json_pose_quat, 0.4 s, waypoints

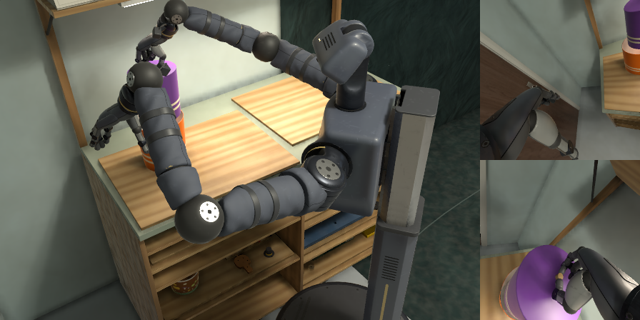R 712 -122 365, 2 -1 -100, 100 6 2, 3, tips 18 34 106, 19 58 108, 7 46 62, -10 42 56, -22 42 51. L 520 322 405, 0 0 -100, -100 0 0, 96, tips 15 12 123, 21 -106 124, 4 -106 125, -13 -107 122, -28 -104 102. Base. Camera -137 1104 1056, 34 -73 -59, -92 -38 -6
{"right": {"position": [0.712, -0.122, 0.365], "rotation": [0.009, 0.684, 0.729, 0.005], "gripper": 0.003, "thumb": [0.018, 0.034, 0.106], "index": [0.019, 0.058, 0.108], "middle": [0.007, 0.046, 0.062], "ring": [-0.010, 0.042, 0.056], "little": [-0.022, 0.042, 0.051]}, "left": {"position": [0.520, 0.322, 0.405], "rotation": [0.000, 0.707, -0.707, 0.000], "gripper": 0.096, "thumb": [0.015, 0.012, 0.123], "index": [0.021, -0.106, 0.124], "middle": [0.004, -0.106, 0.125], "ring": [-0.013, -0.107, 0.122], "little": [-0.028, -0.104, 0.102]}, "base": [0.000, 0.000, 0.000]}

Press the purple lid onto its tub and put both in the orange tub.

{"right": {"position": [0.719, -0.116, 0.363], "rotation": [0.010, 0.682, 0.731, 0.011], "gripper": 0.000, "thumb": [0.019, 0.039, 0.104], "index": [0.020, 0.051, 0.105], "little": [-0.021, 0.041, 0.051]}, "left": {"position": [0.519, 0.321, 0.405]}}
